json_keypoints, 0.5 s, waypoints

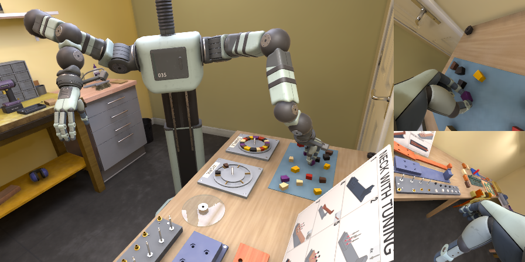R 519 -232 272, 0 0 -100, 100 0 0, 81, tips 13 -10 103, 18 89 104, 3 90 105, -11 90 102. L 400 494 19, 0 0 -100, 65 -76 0, 6, tips 13 -26 104, 13 -51 105, 6 -37 59, -8 -33 52. Base. Camera 1124 117 526, -90 -3 -43, 1 100 -9
{"right": {"points": [518.4, -232.2, 391.9, 468.4, -232.2, 271.8, 569.0, -232.4, 272.0], "thumb": [12.5, -10.3, 103.3], "index": [17.7, 89.0, 104.3], "middle": [3.3, 89.6, 105.3], "ring": [-10.5, 89.9, 102.2]}, "left": {"points": [400.1, 494.6, 139.0, 408.7, 484.3, 19.1, 391.8, 504.0, 19.0], "thumb": [12.8, -25.5, 104.0], "index": [13.0, -51.4, 105.1], "middle": [5.6, -36.6, 58.9], "ring": [-8.4, -33.5, 52.2]}, "base": [0.0, 0.0, 0.000]}

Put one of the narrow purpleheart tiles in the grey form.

{"right": {"points": [518.6, -233.4, 391.9, 468.1, -233.3, 271.9, 568.7, -233.3, 271.8]}, "left": {"points": [418.7, 424.7, 169.0, 423.4, 414.7, 49.1, 415.7, 433.2, 48.9], "thumb": [13.9, -39.2, 99.5], "index": [15.0, -39.1, 100.9], "middle": [5.6, -36.6, 54.7], "ring": [-8.4, -34.0, 49.3]}, "base": [-0.4, 0.1, 0.000]}
